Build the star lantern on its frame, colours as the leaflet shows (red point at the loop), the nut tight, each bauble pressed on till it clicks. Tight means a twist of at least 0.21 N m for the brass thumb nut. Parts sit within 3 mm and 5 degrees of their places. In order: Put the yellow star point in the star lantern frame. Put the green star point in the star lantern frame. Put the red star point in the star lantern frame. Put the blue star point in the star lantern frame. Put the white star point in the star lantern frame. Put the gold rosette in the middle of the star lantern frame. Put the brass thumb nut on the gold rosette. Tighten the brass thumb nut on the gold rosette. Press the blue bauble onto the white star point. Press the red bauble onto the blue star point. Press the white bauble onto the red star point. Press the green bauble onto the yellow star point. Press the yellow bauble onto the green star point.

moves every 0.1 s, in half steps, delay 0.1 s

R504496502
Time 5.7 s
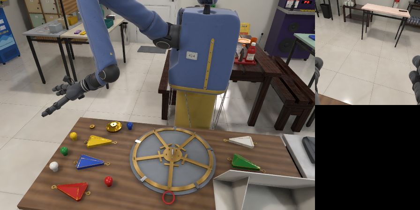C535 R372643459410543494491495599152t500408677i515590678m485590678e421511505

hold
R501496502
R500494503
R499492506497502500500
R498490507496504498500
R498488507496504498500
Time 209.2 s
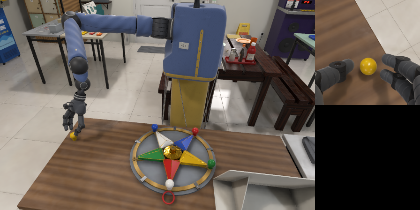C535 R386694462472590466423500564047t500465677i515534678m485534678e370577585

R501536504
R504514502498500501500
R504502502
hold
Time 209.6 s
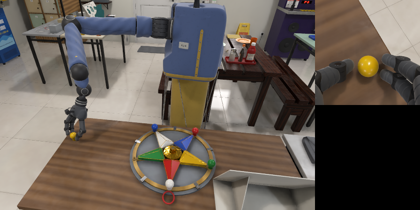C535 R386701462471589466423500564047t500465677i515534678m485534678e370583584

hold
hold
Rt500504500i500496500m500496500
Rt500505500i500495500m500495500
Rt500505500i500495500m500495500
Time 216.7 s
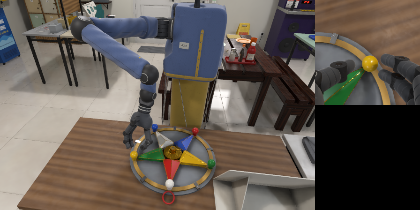C535 R476682424479590462416503554049t500464676i515535678m485535678e410568512

R576396539499486483500e481456535
R579396537501486484500t500490500i500510500
R582394527500486490500
R583390519501486494500
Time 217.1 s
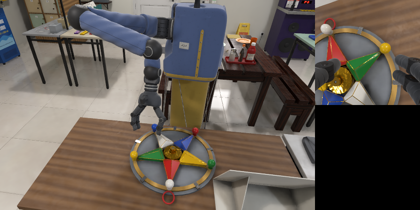C535 R491660432493591458412513545097t500440676i515559678m485559678e407556519

R583390506500486497500e534438491
R583388496502486499500e541436488
R579392491502486499500e546442487
R571402488500488500500e541446491
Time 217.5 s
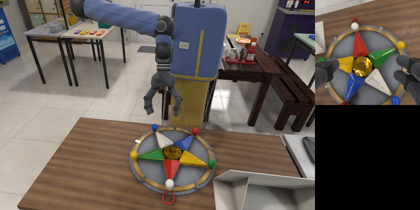C535 R508636434499591458408516535099t500438676i515560678m485560678e415542517

R554422488499492498500e536444500
R535452493500494500500e529446508
R516476498e512470509
Re499492506
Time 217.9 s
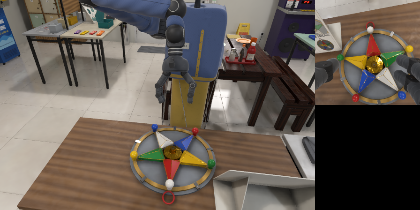C535 R520621432502591458406516529099t500438676i515560678m485560678e424529517

hold
hold
R504496502
hold
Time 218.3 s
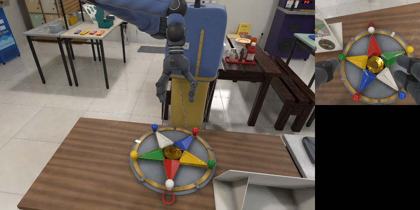C535 R520620431503591458406516529099t500438676i515560678m485560678e425527518

R507496502
R507496502
hold
hold
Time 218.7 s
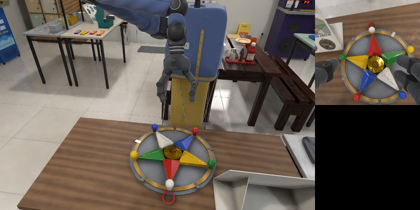C535 R521619431503591458406516529099t500438676i515560678m485560678e425527517

hold
hold
hold
hold
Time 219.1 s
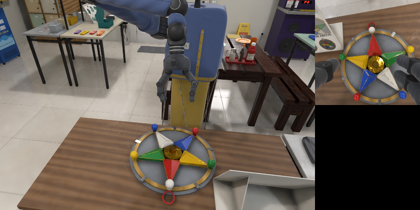C535 R521619431503591458406516529099t500438676i515560678m485560678e425527517

hold
hold
hold
hold
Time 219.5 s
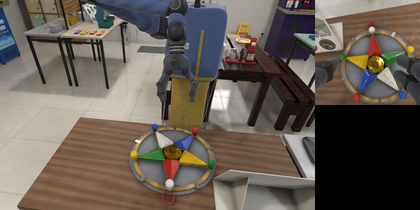C535 R521619431503591458406516529099t500438676i515560678m485560678e425527517

done
